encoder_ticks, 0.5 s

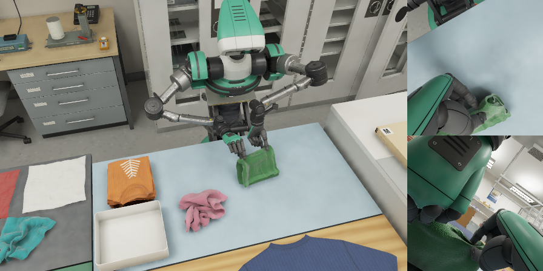R joints 75 57 -91 131 -30 -62 98, 543 -69 902, 76 21 -62, 60 16 78, 0, tips 10 42 122, 16 59 126, 7 45 63, -10 43 56, -22 42 51. L joints 124 24 -109 107 92 -77 -82, 510 49 901, 75 23 -62, 60 19 78, 0, tips 19 -37 124, 16 -57 124, 7 -45 62, -10 -43 56, -22 -42 51. Torso joints 173. Base. Camera 1510 -416 2077, -69 12 -71, 17 98 -1
2906,2692,1011,3543,1711,1344,3165,0,10,42,122,16,59,126,7,45,63,-10,43,56,-22,42,51,3461,2322,811,3263,3095,1167,1117,0,19,-37,124,16,-57,124,7,-45,62,-10,-43,56,-22,-42,51,173,0,0,2048

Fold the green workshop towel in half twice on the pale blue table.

2869,2715,991,3570,1673,1331,3175,0,17,59,115,20,36,116,7,45,63,-11,42,57,-22,42,51,3448,2316,796,3301,3084,1188,1162,0,17,-57,115,19,-39,116,7,-45,63,-10,-43,56,-22,-42,51,175,0,0,2048
